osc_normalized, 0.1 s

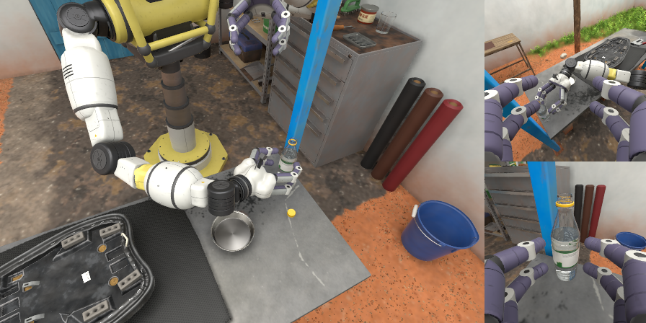R 821 -20 103, -6 95 -31, 100 6 0, 77, tips 29 -52 234, 29 51 234, -29 51 234, -29 -51 234. L 583 29 477, 56 -68 -46, -80 -58 -12, 109, tips 29 67 234, 29 -68 234, -29 -68 234, -29 67 234. Camera 1187 -604 868, -47 47 -75, 67 74 4

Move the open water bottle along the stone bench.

[0.001, 0.042, -0.015, 0.000, 0.000, 0.000, 0.24, 0.000, -0.024, 0.009, 0.000, 0.028, 0.010, 0.000, 0.028, 0.010, 0.000, -0.028, 0.010, 0.000, 0.000, 0.000, 0.000, 0.000, 0.000, -0.09, 0.000, 0.000, 0.000, 0.000, 0.000, 0.000, 0.000, 0.000, 0.000, 0.000, 0.000, 0.000]
